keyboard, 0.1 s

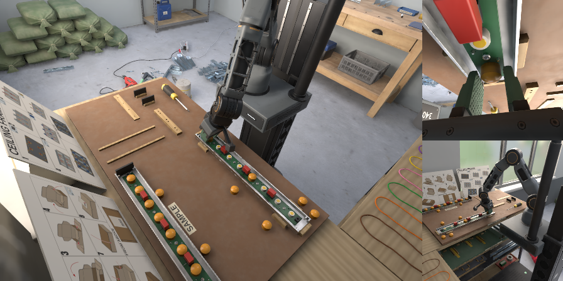R 48 628 656, -24 93 29, -77 0 -64, 31. Base. Camera 680, 6 71 70, 100 -9 0

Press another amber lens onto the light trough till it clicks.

> r5
